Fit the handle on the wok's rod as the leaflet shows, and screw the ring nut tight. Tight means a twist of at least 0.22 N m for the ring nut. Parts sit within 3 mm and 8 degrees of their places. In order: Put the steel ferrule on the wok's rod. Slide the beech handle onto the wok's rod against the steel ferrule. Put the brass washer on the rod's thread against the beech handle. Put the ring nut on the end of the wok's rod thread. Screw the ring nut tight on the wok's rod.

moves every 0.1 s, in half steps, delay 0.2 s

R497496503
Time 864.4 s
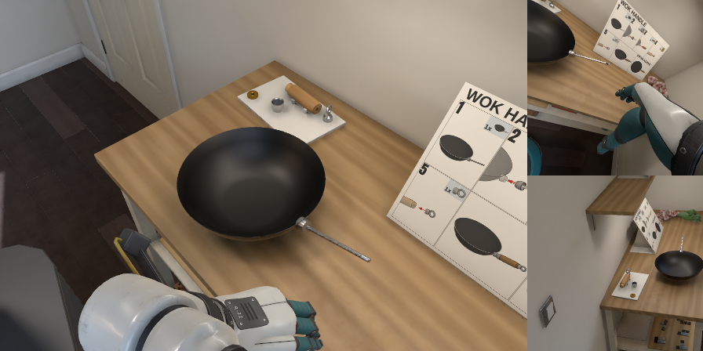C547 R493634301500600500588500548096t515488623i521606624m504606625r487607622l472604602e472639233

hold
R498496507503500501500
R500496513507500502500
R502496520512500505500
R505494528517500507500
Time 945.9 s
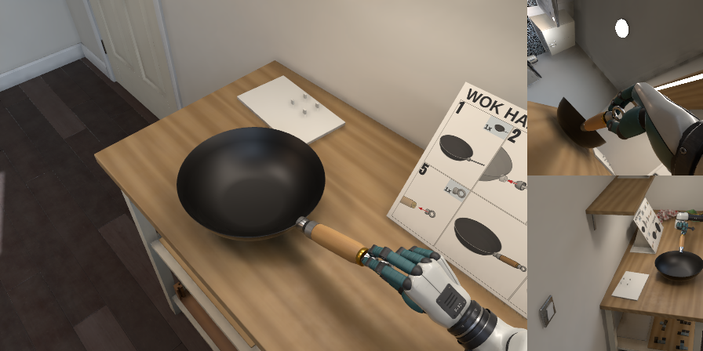C547 R539654340439530574465407509015t514531624i524560625m507562625r490543556l478542551e540655239

R494496500436536575500t504516495
R496498499451528558500
R496498499470520537500
R496498501482512523500
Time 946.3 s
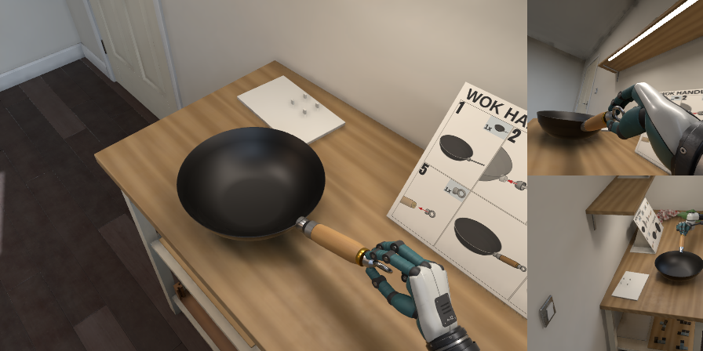C547 R539654339441532574518416551015t514531624i524560625m507562625r490543556l478542551e540656219

R496498501485510518500
R496498501485508518500
R496498501484508516500
R497498503485508518500
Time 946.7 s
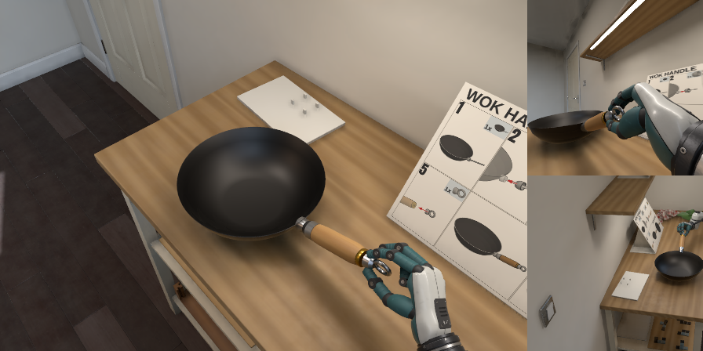C547 R539654339442533575536428559015t515531624i524561625m507562625r490543556l478542551e541655213

R497496503485510518500
R497496503485510518500
R494496502483510518500
R494496502483510520500
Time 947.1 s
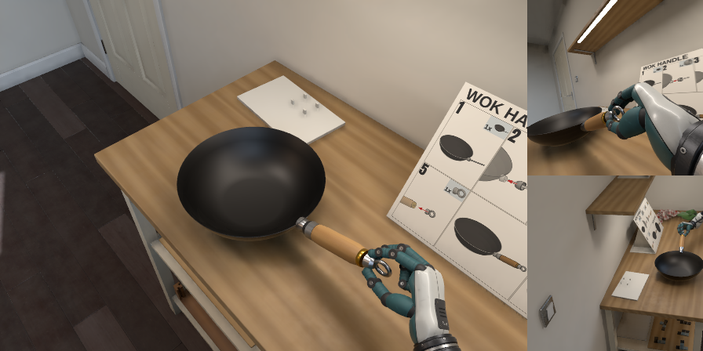C547 R539654339443534575547439564015t515531624i524561625m507562625r490543556l478542551e538657211

R494496502482510523500
R496498501482512523500
R496498501480512523500
R496498501480512521500
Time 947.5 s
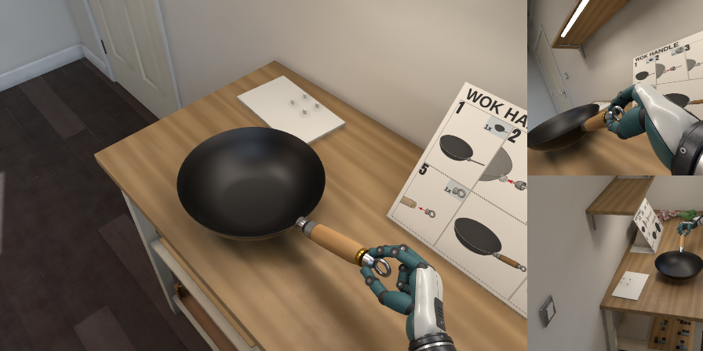C547 R539653339443534574558453567015t515531624i524560625m507562625r490543556l478542551e531663211

R497498503480510521500
R497498503472514532500
R499496503460522546500
R498496501448530561500
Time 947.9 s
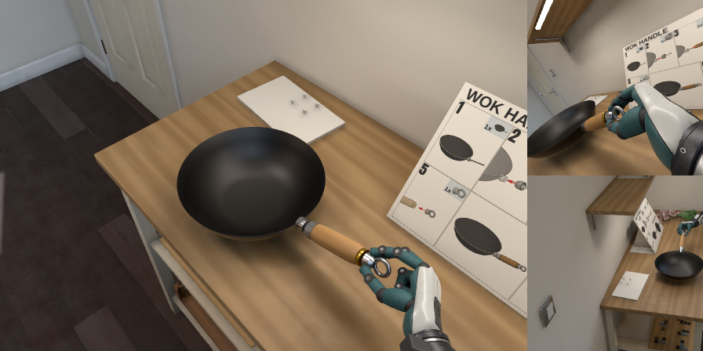C547 R539653339443536574567468567015t515531624i524560625m507561625r490543556l478542551e527667213

R499496503440536570500
R499496503436538575500
R501496502433538578500
R500496500431536579500
